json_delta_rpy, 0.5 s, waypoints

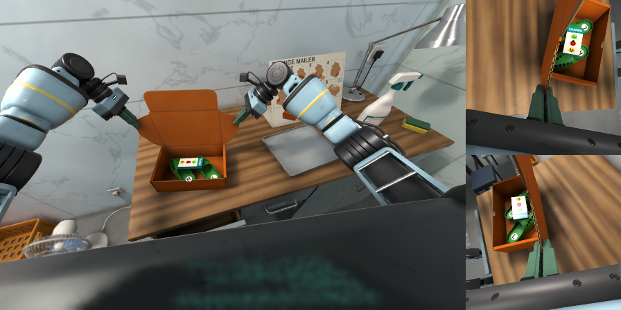R 580 -92 202, 2 64 -77, 100 -8 -5, 2. L 610 279 204, -7 -43 -90, -100 7 4, 2. Base. Head -8 50. Camera 106 -11 573, 64 -9 -77, -14 -99 0

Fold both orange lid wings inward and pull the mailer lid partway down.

{"right": {"position": {"x": -19.1, "y": 4.8, "z": 1.2}, "rotation": {"roll": -0.7, "pitch": -0.2, "yaw": -17.3}, "grip": 0.00}, "left": {"position": {"x": -17.9, "y": -1.4, "z": 1.9}, "rotation": {"roll": 1.0, "pitch": -0.2, "yaw": 17.1}, "grip": 0.00}, "base": {"forward": 0.1, "left": 0.0, "turn_left": 0.0}}
